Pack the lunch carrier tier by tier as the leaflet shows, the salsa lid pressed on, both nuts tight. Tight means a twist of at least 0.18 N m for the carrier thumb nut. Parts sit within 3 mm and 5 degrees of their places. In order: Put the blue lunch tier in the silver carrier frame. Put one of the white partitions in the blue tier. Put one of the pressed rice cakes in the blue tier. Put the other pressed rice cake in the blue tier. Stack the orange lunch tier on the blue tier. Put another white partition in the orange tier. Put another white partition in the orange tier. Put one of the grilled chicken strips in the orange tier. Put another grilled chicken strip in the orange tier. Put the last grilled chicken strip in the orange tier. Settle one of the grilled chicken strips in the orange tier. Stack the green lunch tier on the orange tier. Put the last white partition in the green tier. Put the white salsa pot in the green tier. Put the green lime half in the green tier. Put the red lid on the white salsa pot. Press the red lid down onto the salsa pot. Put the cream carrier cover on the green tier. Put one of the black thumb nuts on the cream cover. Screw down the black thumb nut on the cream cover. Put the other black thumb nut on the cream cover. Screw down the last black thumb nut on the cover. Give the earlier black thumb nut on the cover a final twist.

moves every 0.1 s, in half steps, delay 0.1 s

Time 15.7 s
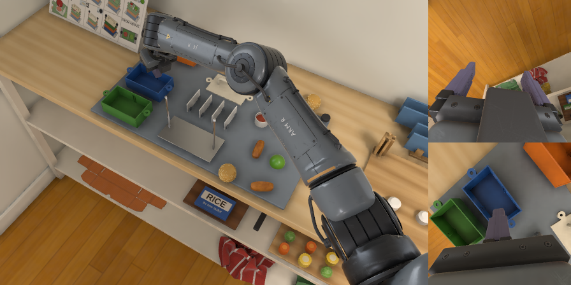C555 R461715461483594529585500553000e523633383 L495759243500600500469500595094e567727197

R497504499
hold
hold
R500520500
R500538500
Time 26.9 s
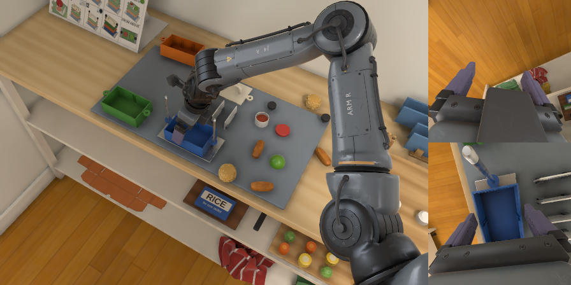C555 R485722415477597513550500586094e562614388 L495759243500600500469500595094e567727197

R502456518497474495500e505484492
R501482531497454492460
R503500541498438489460
R505510549497426488460
R508514557500418486500
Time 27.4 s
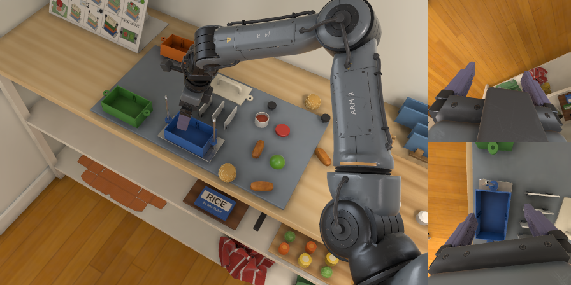C555 R486713422480598504519500598094e560610386 L495759243500600500469500595094e567727197

R508516561503416486500
R507516562506414487460
R507516562507416488460
R508514557508424490500
R505510549509434492500
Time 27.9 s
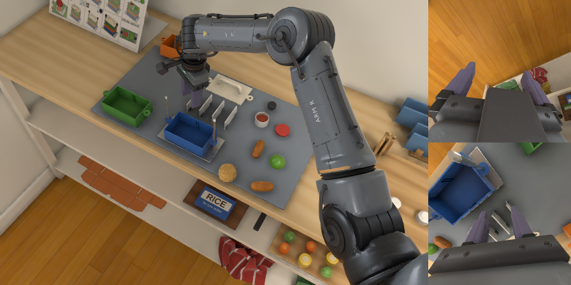C555 R488717438495600496441500581037e538615384 L495759243500600500469500595094e567727197

R504508536507450496500
R503506524506468498500
R501504513503486498500
R499500503500496500500
hold
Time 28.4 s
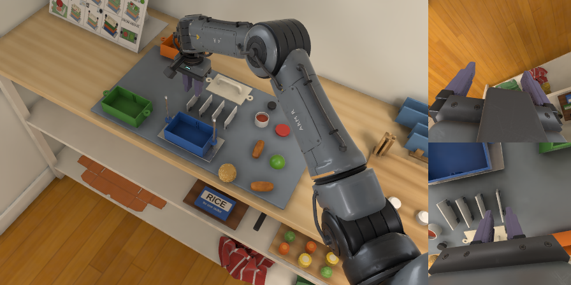C555 R489719447500600500414500551026e530619382 L495759243500600500469500595094e567727197

hold
R501522502
R501542502
R500546500
R500540500
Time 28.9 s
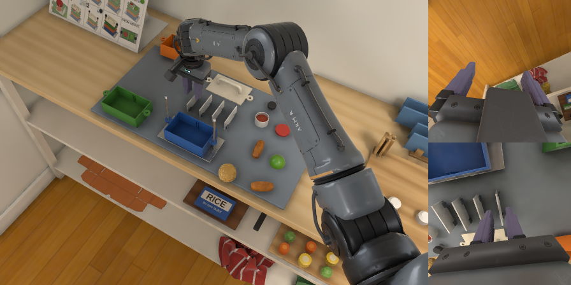C555 R489724447500600500414500550026e530622383 L495759243500600500469500595094e567727197

R501524502502502499500
hold
R498498501
R500498500500500500474
R500500500
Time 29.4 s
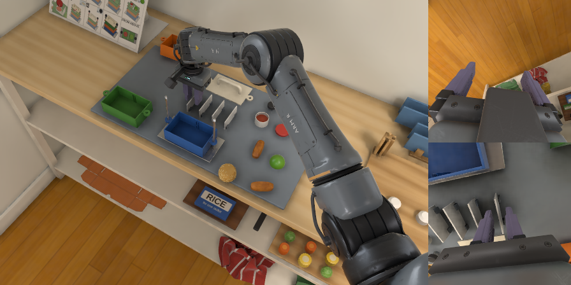C555 R489729448500600500414500551026e529625384 L495759243500600500469500595094e567727197

hold
hold
hold
hold
hold
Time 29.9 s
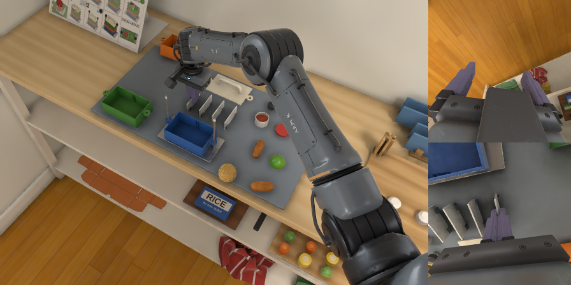C555 R489729448500600500414500551002e529625384 L495759243500600500469500595094e567727197

hold
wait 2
R500482500
R500462500
R498444497
R500438488500498500500
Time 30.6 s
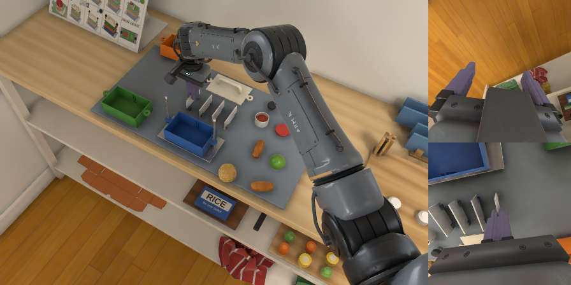C555 R489724447500600500414500551002e530622383 L495759243500600500469500595094e567727197

R500448471502498499500
R501466450503500498500
R498480427505502497500e521444477
R498486411505500497500
R497490407504500495500
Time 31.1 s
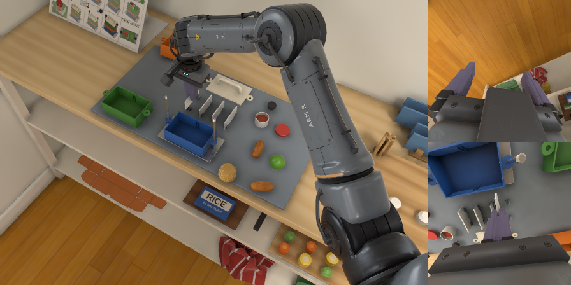C555 R489713434501600504414499551002e534607378 L495759243500600500469500595094e567727197

R499492410504500495500
R497494426503500498500
R499498446502500499500
R500512471
R500522488
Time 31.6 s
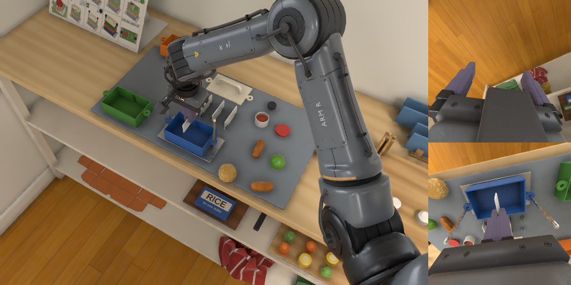C555 R489712414504600508414500550002e537596371 L495759243500600500469500595094e567727197

R500516496
hold
hold
R501500502502500499500
R499504503
R498510501502500496500
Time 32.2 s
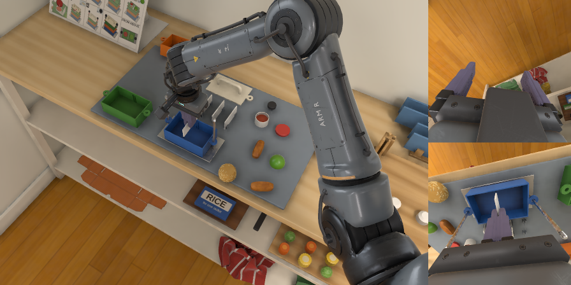C555 R489714413504600508414500551002e537597372 L495759243500600500469500595094e567727197

R500512500
R500510500
R499506498
R497504495
R498506497497500502500
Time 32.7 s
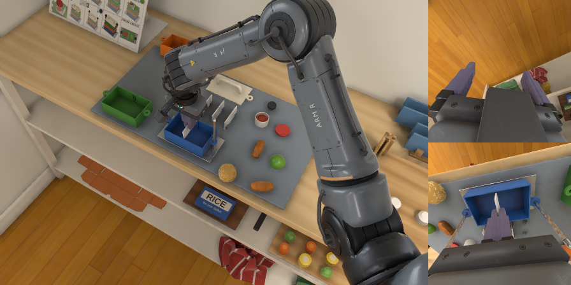C555 R488717413506599509414501551002e535599372 L495759243500600500469500595094e567727197

R499508498492500505500
R501508502490500506500
R501510502492500505500
R501510502495500503500
R501510502
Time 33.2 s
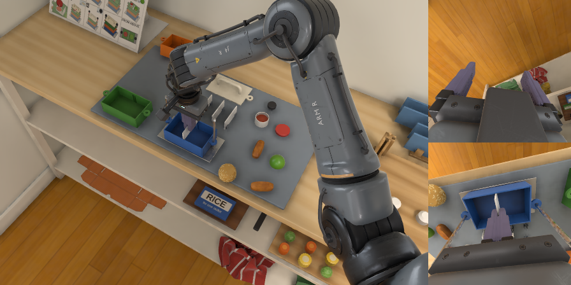C555 R488719413502600502414501551002e537601375 L495759243500600500469500595094e567727197

R502510503
R501510502
R500510500
R500510500
R500512500
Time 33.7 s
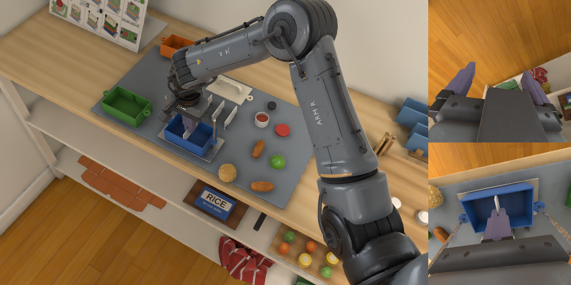C555 R489722413502600502414501551002e537603376 L495759243500600500469500595094e567727197

R500512500
R500510500
R500510500
R500510500
R500510500
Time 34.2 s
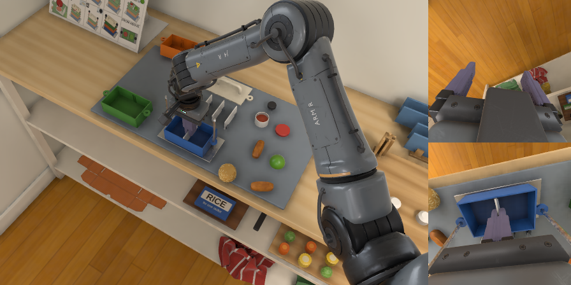C555 R488725413502600502414501551002e536605377 L495759243500600500469500595094e567727197

R500508500
R500506500
R500504500500500500500
hold
hold
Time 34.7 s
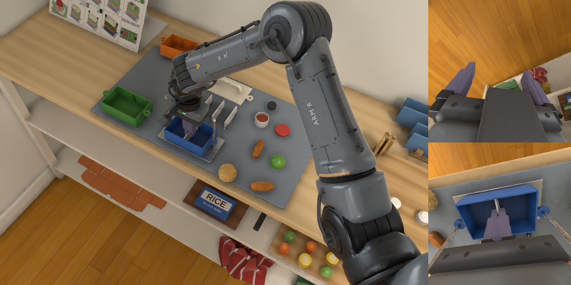C555 R488726413501600501414501550002e536605377 L495759243500600500469500595094e567727197

R500500500500500500500
hold
hold
hold
R500500500500500500512
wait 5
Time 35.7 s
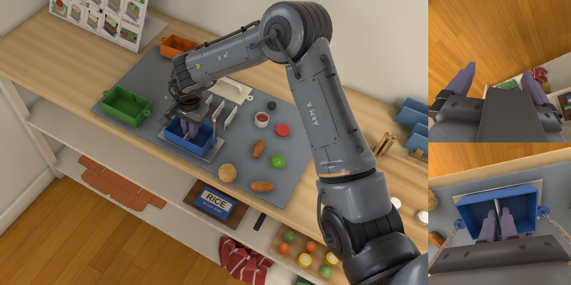C555 R488726414501600501414500550014e536605377 L495759243500600500469500595094e567727197

R500498500
R502482499
R502462499
R500432500
R500408500
R501398497500502500500
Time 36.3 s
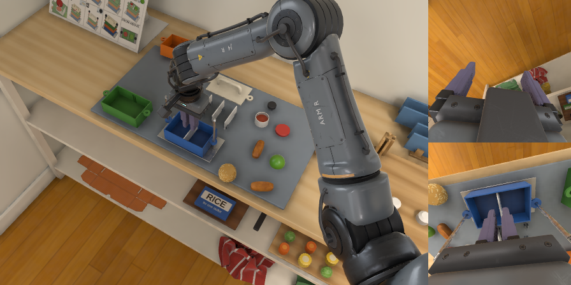C555 R489715413501600501414500550014e538600374 L495759243500600500469500595094e567727197

R506400491500506500540
R522416474500518500540e550458475
R538438456499534498540e579476497
R554468439498546501540e600498519
R563490428498554501535e612520530
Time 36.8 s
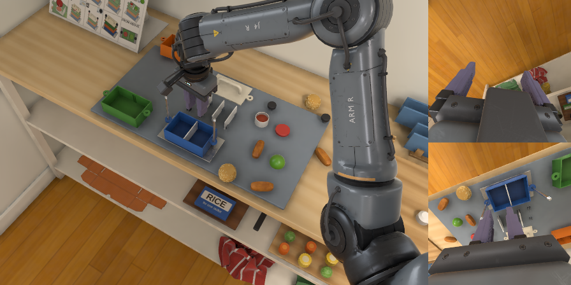C555 R495692406501600501425500566035e552587367 L495759243500600500468500595094e567727197

R569500422499556498500e611540536
R567506423499556498500e605554537
R557526433500550500500e585570543
R545550447500540500500e556570540
R527570468499524498500e518552531
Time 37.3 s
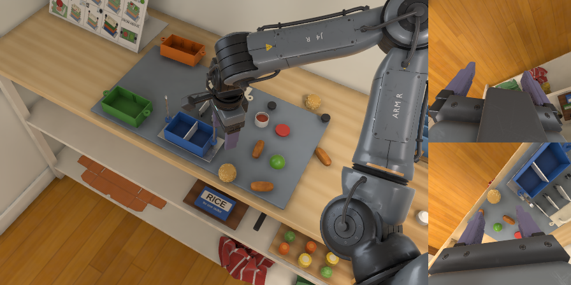C555 R512695386500600501466499594063e581599377 L495759243500600500469500595094e567727197

R510582486499510498500
R501586494
R500580500
R501560502
R500540500501500502500
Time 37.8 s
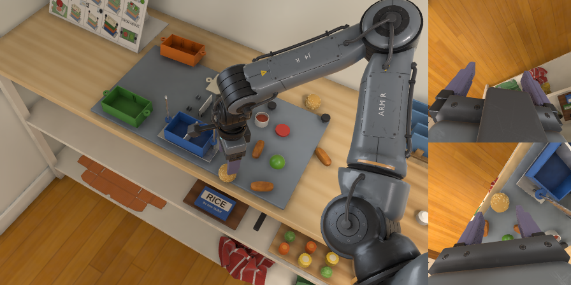C555 R515717383501600500474500597063e579611384 L495759243500600500469500595094e567727197

R500520500
hold
hold
R500520500
R501540502
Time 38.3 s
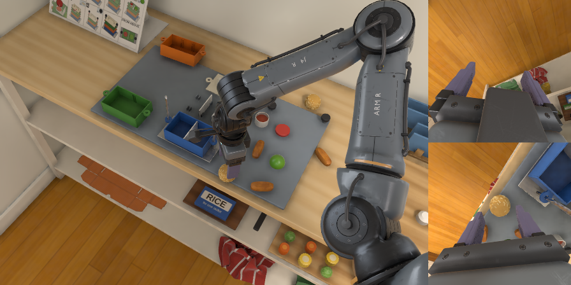C555 R514722383500600501474499597063e578613385 L495759243500600500469500595094e567727197

R501544502
R500538500
R500524500
hold
hold
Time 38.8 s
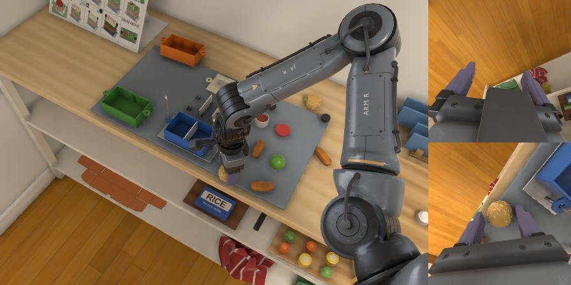C555 R515731383500600501474499597063e573616388 L495759243500600500469500595094e567727197

R500498500498500501497
hold
hold
hold
R500500500500502500497
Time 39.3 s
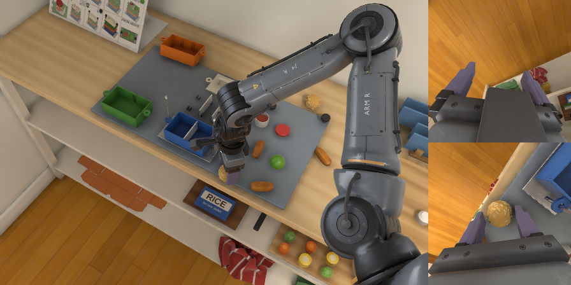C555 R515731384500600500474500596060e574616388 L495759243500600500469500595094e567727197

hold
R500500500500500500497
hold
R500500500500500500497
hold
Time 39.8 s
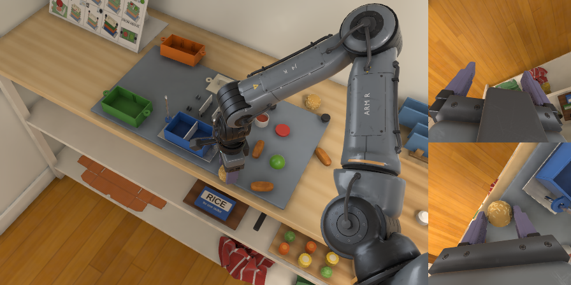C555 R515731384500600500474500597050e574616388 L495759243500600500469500595094e567727197

R500500500500500500497
hold
R500500500500500500497
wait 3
R500480500500500500497e508500497
R500454500e521488491
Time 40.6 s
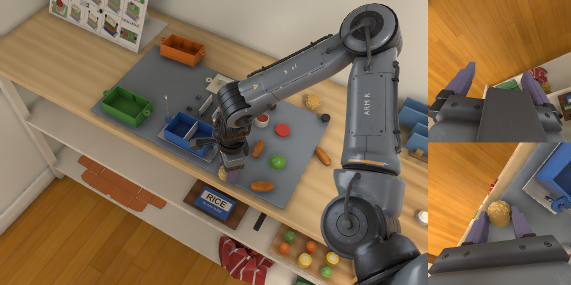C555 R515731384500600500475500597045e574616388 L495759243500600500469500595094e567727197

R498424501e529472482
R500400500e535462473
R500386500499500498497e533458469
R496386505499502498500e525460469
R480402520500512500500e503468479
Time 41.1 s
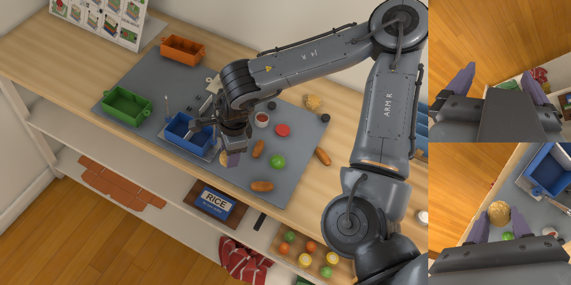C555 R515708384500600500475500597043e583608382 L495759243500600500469500595094e567727197

R464420537500524500500e477476491
R445448555499538498500e449490506
R430474569499546498497e425498513
R422488579500552500500e408490505
R420492582502556499500e403494501
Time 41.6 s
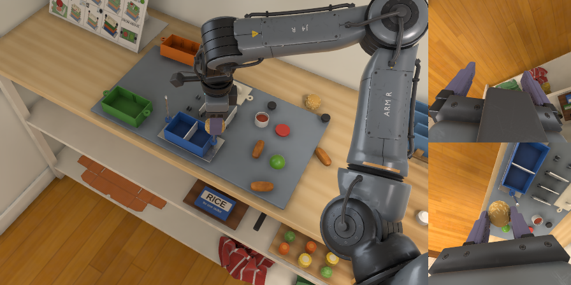C555 R503690396500600499502501600042e574603381 L495760243500600500469500595094e567727197

R422500579503554501500e402502499
R431512570503548501500e410514501
R448540552501536502500
R467568533501522502500
R485574517503510501500
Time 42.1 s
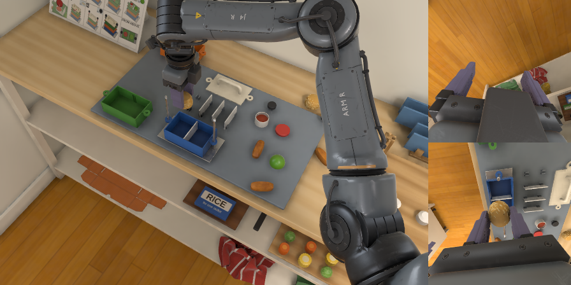C555 R483693415500600499547501588041e549606382 L495759243500600500469500595094e567727197

R495570508503504501497
R498564501
R500562500
R500552500500498500500
R500540500
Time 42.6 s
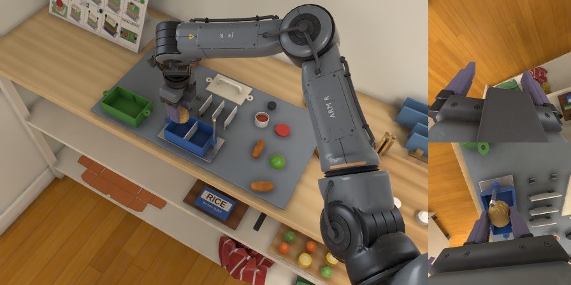C555 R481712417500600500551500586040e545616386 L495759243500600500469500595094e567727197

R500522500
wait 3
R500500500
hold
hold
R500522500
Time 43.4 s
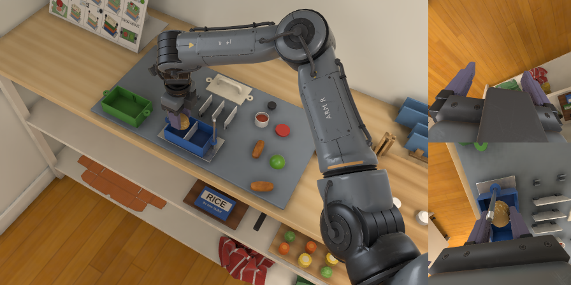C555 R482718417500600500550500586039e544619387 L495759243500600500469500595094e567727197

R500544500
R502550499
R500540500500500500513
R500524500
hold
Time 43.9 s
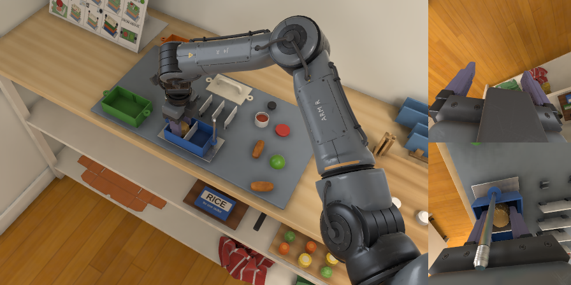C555 R482727417500600500550500586039e543624389 L495759243500600500469500595094e567727197

R500500500
hold
hold
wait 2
R500478500
R501456502
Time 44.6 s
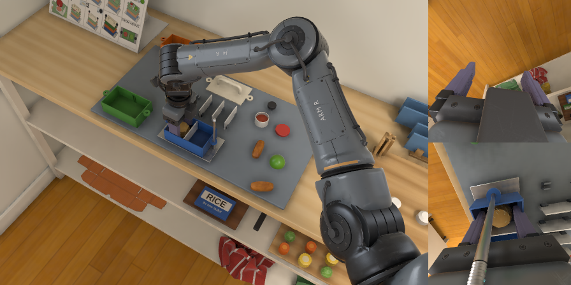C555 R482728417500600500550500586052e543624389 L495759243500600500469500595094e567727197

R508442505500502500500
R518440505500506500500
R539458513500512500500
R562484519500518500511
R587500528500524500500
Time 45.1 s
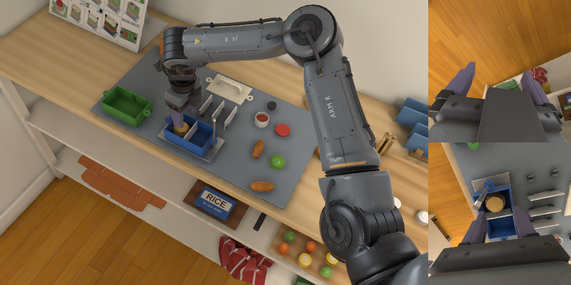C555 R486715419500600500555500584052e548616387 L495759243500600500468500595094e567727197

R603508534500530500500
R612512537498534501500
R616512537498534501500
R618512539500534500500e572496494
R618512539499534498500e568502494
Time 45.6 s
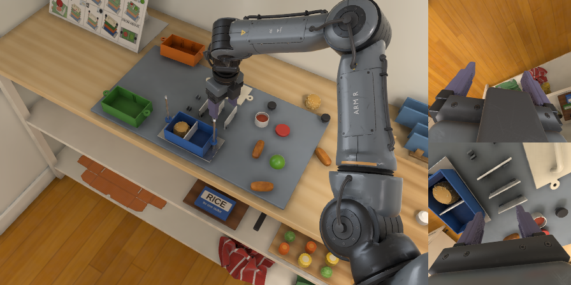C555 R515716428499600500576500565063e568611386 L495759243500600500469500595094e567727197

R616512537499534498500e561504492
R615512538500534500500
R615512538500534500500
R616510540502534499500
R616510540502534499500
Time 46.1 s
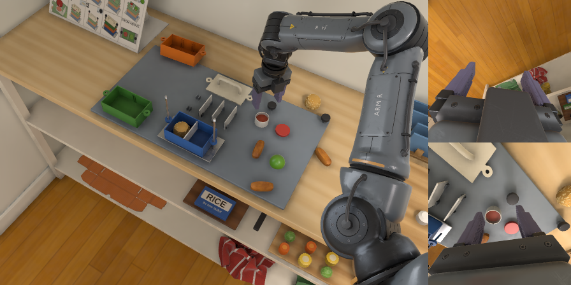C555 R547720439500600499593501536063e585612384 L495759243500600500469500595094e567727197

R615512538500532500500
R608510535500530500500
R595510529500528500500
R569506522502520499500
R543504515502512499500e513514501
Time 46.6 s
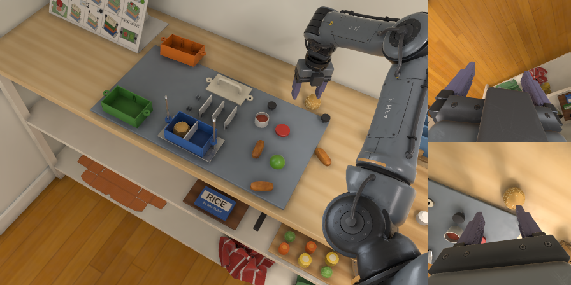C555 R578723448499600500600501506063e595617382 L495759243500600500469500595094e567727197

R520502509500506500500e508512502
hold
hold
hold
R501522502
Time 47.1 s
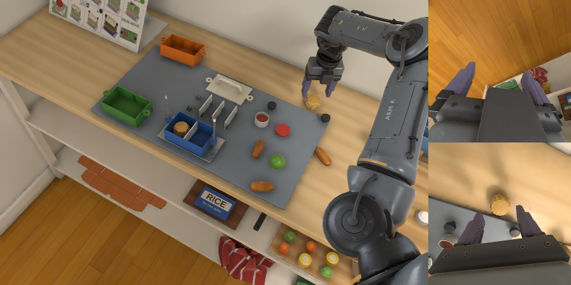C555 R584724450499600500600501500063e597619382 L495759243500600500469500595094e567727197

R503542505501500497500
R502546503
R500538500
R500522500
hold
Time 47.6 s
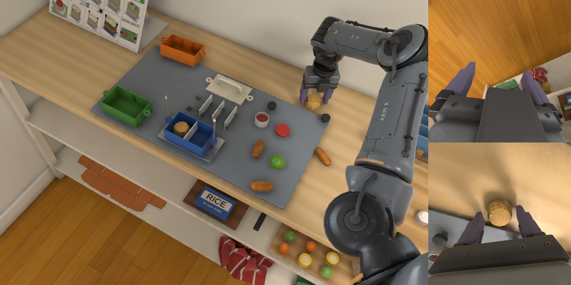C555 R584733451501600500600499500063e596625385 L495759243500600500469500595094e567727197

hold
R500500500500500500497
hold
hold
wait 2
R500500500500500500497
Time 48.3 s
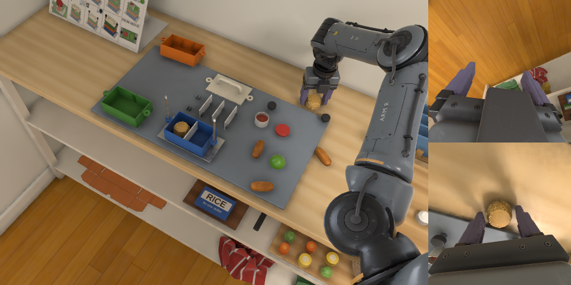C555 R584734451501600500600499500060e596625385 L495759243500600500469500595094e567727197

hold
R500500500500500500497
hold
R500498500500500500497
hold
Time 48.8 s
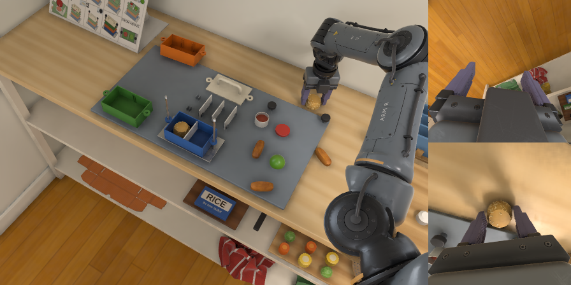C555 R584734451501600500600499500054e596625385 L495759243500600500469500595094e567727197

R500500500500500500497
hold
R500500500500500500497
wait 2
R500500500500500500497
hold
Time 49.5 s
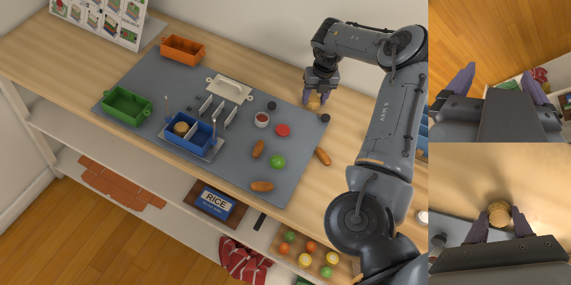C555 R584734451501600500600499500046e596625385 L495759243500600500469500595094e567727197

hold
R500480500
R496462498501502502497
R487458494501510502500
R471460488500520500500
R449462476500534500500
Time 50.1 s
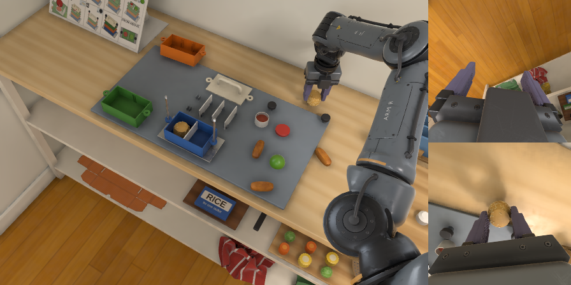C555 R583727450500600501600500497043e597621383 L495759243500600500469500595094e567727197

R431462466498548501497
R417460460498556501500
R411458457500560500500
R408456457499562498500
R406456458498564501500e490504506
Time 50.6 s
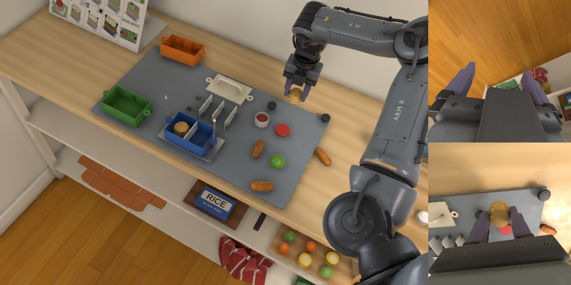C555 R563716441500600501588500452042e598616380 L495759243500600500469500595094e567727197

R406456458498564501497
R407454455498564501500e468484506
R408454457500562500500e457470504
R407456455500562500500e453472504
R407456455498564501500e448470500
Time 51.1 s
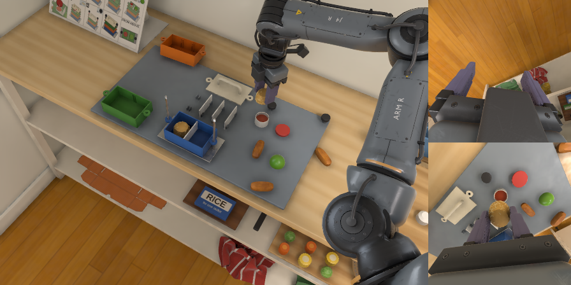C555 R537703429500600501544501410040e591613382 L495759243500600500469500595094e567727197

R408456457498564501500e440464496
R408456457498564501500e438468497
R408456457498562501500e437470495
R412460459500560500500e437470491
R419472462500554500500e441480493
